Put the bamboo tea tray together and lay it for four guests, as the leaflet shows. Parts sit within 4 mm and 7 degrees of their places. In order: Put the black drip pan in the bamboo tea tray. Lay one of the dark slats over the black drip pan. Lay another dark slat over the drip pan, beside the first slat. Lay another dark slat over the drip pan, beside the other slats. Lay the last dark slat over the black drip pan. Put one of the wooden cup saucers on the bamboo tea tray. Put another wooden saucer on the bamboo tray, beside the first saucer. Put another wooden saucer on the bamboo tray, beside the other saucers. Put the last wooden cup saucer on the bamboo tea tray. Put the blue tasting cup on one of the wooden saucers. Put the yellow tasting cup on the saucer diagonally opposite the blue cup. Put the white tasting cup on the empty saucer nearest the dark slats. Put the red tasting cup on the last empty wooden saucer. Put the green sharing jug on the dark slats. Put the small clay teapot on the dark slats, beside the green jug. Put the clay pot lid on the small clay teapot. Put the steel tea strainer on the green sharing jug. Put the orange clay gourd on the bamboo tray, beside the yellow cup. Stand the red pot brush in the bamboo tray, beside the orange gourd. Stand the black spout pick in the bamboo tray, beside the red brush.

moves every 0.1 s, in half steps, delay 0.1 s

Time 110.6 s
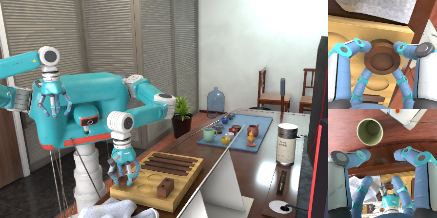C515 R399569508500600500598500521051t500468623i532500623m500532623r468500623e336535476 L464624478500600500413500451048t500530623i530500623m500469623r469500622e499575541

L502508500
L502508502
L500506502
L500504502
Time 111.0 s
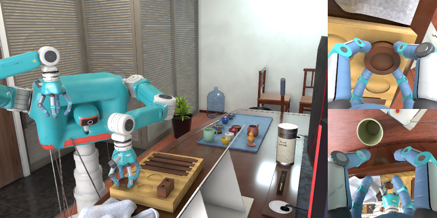C515 R399569508500600500598500521051t500468623i532500623m500532623r468500623e336535476 L465626478500600500413500451048t500530623i530500623m500469623r469500622e499576541

Lt500489496i484500494m500517494r516500495
Lt500495499i493500498m500507498r507500498
Lt500501500i501500500m500499500r499500500
Lt500502500i502500500m500498500r498500500
Lt500503500i503500500m500497500r497500500
Lt500504500i504500500m500496500r496500500
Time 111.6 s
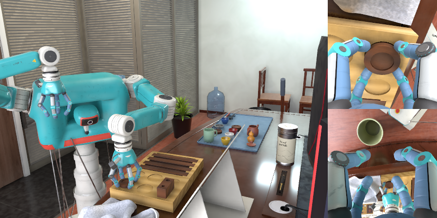C515 R399569508500600500598500521051t500468623i532500623m500532623r468500623e336535476 L465627478500600499413500451053t500532623i533500623m500466623r467500622e499576541

Lt500506500i506500500m500494500r494500500
Lt500507500r493500500
Li504500500r494500500
Lt500502500i503500500r495500501
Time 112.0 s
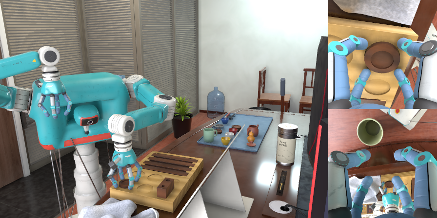C515 R399569508500600500598500521051t500468623i532500623m500532623r468500623e336535476 L465627478500600500413500451065t500539623i538500623m500461623r461500622e499576541

Lr496500501
Li502500501m500500501
Lt500499500i500500501r497500501
Lm500501500
Li499500500r498500501
L500498502r499500501
L500488502
L500474502r500500501
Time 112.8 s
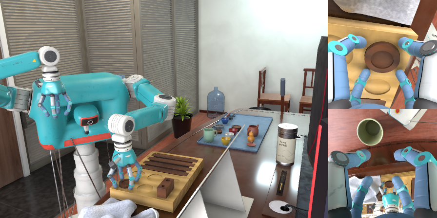C515 R399569508500600500598500521051t500468623i532500623m500532623r468500623e336535476 L465626478500600500413500451064t500539623i539500623m500462623r458500624e499576541

L513464519r503500500
L528464542500502500500r503500499
L546476564r503500499
L557488581
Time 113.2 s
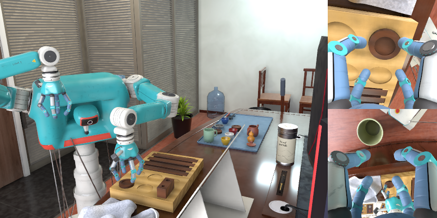C515 R399569508500600500598500521051t500468623i532500623m500532623r468500623e336535476 L469620484500600499412500452064t500539623i539500623m500462623r460500624e509574546

L563492590
L565492593
L563494592502502500500
L563494590
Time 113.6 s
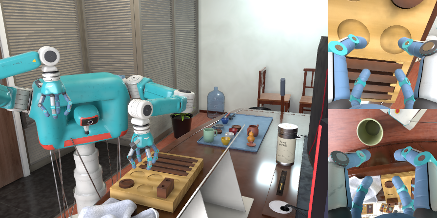C515 R399569508500600500598500521051t500468623i532500623m500532623r468500623e336535476 L483619503500600499412500452064t500539623i539500623m500462623r461500623e526574564

L563494590
L563494590500502500500
L563494590
L563494590
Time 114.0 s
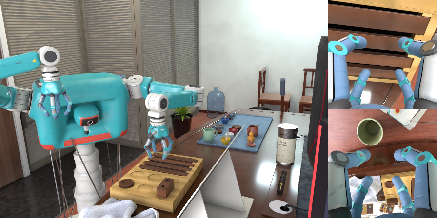C515 R399569508500600500598500521051t500468623i532500623m500532623r468500623e336535476 L497618523500600499411500454064t500539623i539500623m500462623r461500623e538571586

L563494590502502500500
L563494590
L565494591
L565494591
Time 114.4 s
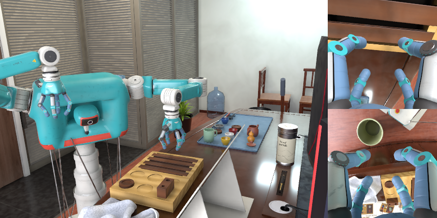C515 R399569508500600500598500521051t500468623i532500623m500532623r468500623e336535476 L511617543500600500411500454064t500539623i539500623m500462623r461500623e542564611

L563494592500502502500
L563494592
L565492593
L565492591
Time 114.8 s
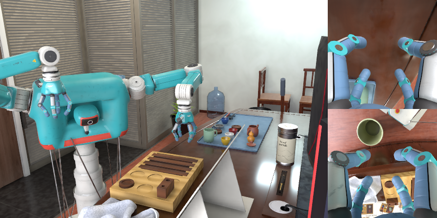C515 R399569508500600500598500521051t500468623i532500623m500532623r468500623e336535476 L525617563500600500410499455064t500539623i539500623m500462623r461500623e535547635

L565494591
L565496593500502498500
L565498593
L565498593502502500500
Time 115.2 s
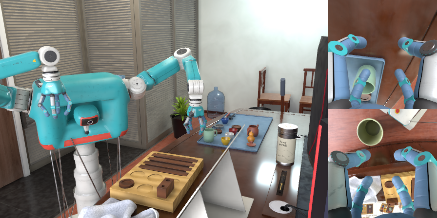C515 R399569508500600500598500521051t500468623i532500623m500532623r468500623e336535476 L539616583500600500410500456064t500539623i539500623m500462623r461500623e523530647

L563498592
L563498592500502500500
L563498592500502500500
L563500590
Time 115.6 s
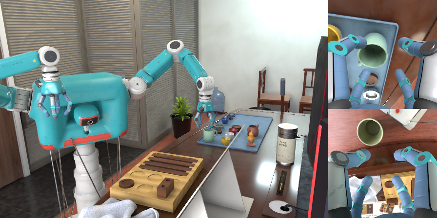C515 R399569508500600500598500521051t500468623i532500623m500532623r468500623e336535476 L552616600500600500410500456064t500539623i539500623m500462623r461500623e517525650

L561512590502502500500
L560522588
L551532571500502500500
L538540555500502498500
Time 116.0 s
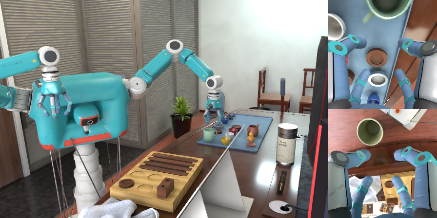C515 R399569508500600500598500521051t500468623i532500623m500532623r468500623e336535476 L567620621500600500410500457064t500539623i539500623m500462623r461500623e517527652

L520536531
L508524512
L502512502
hold
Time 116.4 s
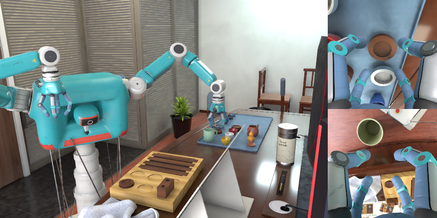C515 R399569508500600500598500521051t500468623i532500623m500532623r468500623e336535476 L572627627500600500409500458064t500539623i539500623m500462623r461500623e520530651

hold
hold
L498508502
L498518502500502502500
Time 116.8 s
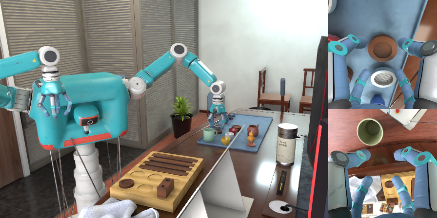C515 R399569508500600500598500521051t500468623i532500623m500532623r468500623e336535476 L572627627500600500409500458064t500539623i539500623m500462623r461500623e520530651

L498526500
L500528500
L498524500
L498516502
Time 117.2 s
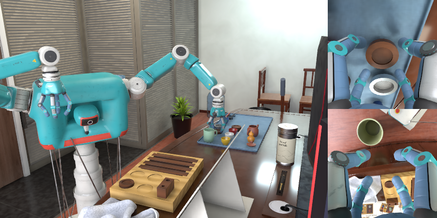C515 R399569508500600500598500521051t500468623i532500623m500532623r468500623e336535476 L571633627499600500409499459064t500539623i539500623m500462623r461500623e523533650

L500508502
hold
hold
Lt500496500i496500500m500504500r504500500
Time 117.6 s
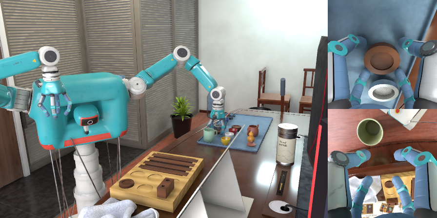C515 R399569508500600500598500521051t500468623i532500623m500532623r468500623e336535476 L571635627500600500409500459064t500539623i539500623m500462623r461500623e523534649

Lt500489500i488500500m500512500r512500500
Lt500489500i488500500r512500500
Lt500499500i497500500m500503500r503500500
Lt500495498i492500497m500508497r508500497
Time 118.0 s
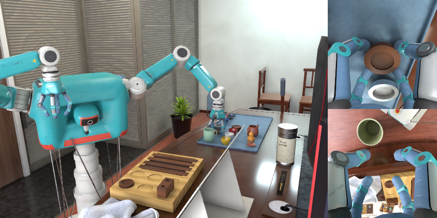C515 R399569508500600500598500521051t500468623i532500623m500532623r468500623e336535476 L571635627500600500409500459051t500532623i532500624m500468624r468500624e523534649

Lt500490496i484500494m500516494r516500494
Lt500486495i480500492m500520492r520500492
Lt500487496i481500493m500519493r519500493
hold
Li482500494m500518494
